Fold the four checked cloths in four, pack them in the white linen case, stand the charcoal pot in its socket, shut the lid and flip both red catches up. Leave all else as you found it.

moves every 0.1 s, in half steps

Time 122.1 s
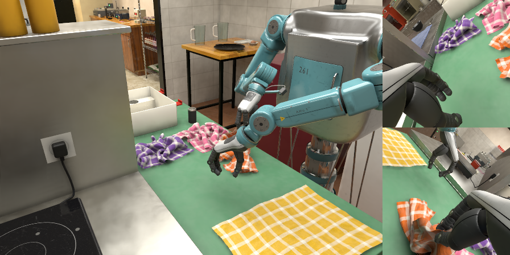C526 R550624498493600493427490432006t515535625i521554627m504556626e562609583 L525629438500600500591500459036t515479624i521428625m504428625e606551402

R569588517502506499500t501483499i500522500m500520500e562510543
R554570513502504499500t500489500i500515499
R527536509t500496500i500506499 Le494492502
R507510502i500501499
hold
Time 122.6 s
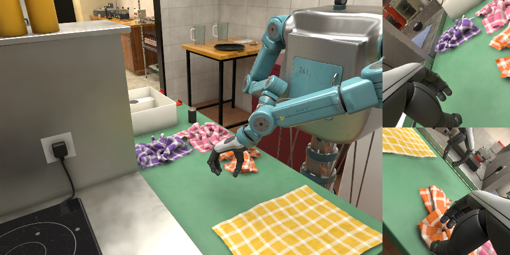C526 R559636500493600495425491434036t515521625i521572626m504572625e572610589 L525629438500600500591500459036t515479624i521428625m504428625e606549402

hold
hold
R495492504500498500500 L504498515500490500500
R494490505500496500500 L507494528500484500500
L505494522500488500500
hold
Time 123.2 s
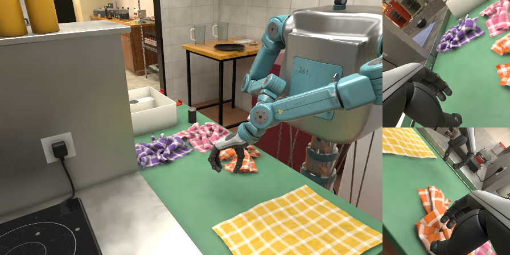C526 R558635501493600494427491433036t515521625i521572625m504572625e571610590 L526628442500600500594500466036t515479624i521428625m504428625e605548403

L500500500
hold
L501500502
hold
hold
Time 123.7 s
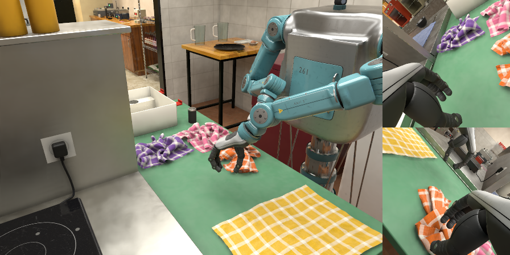C526 R558635501493600494427491433036t515521625i521572625m504572625e571610590 L526628442500600500594500467036t515479624i521428625m504428625e605548403

R502494499e518498501 L500494500e509514495
R500480500e553494499 L498480501e525536493
R501464502498500501500e577484498 L500462500498500501500e534544498
R501456502e581476492 L502454499e535540506
R500456500e576472486 L502456499e530532515
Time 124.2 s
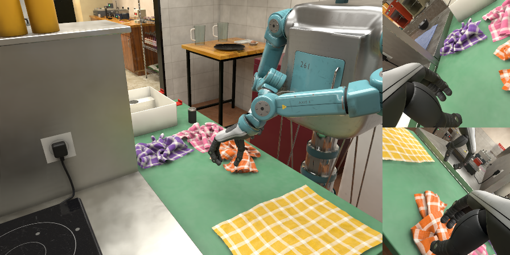C526 R558628500493600494427490433036t515521625i521572625m504572625e584607589 L526621442500600499594500466036t515479624i521428625m504428625e611555402

R500468500e570468485 L500470497e523530523
R500484500e563478486 L499486498e519538524
R500496500502500499500e540494489 Le511532517
hold
L497498500500500500500
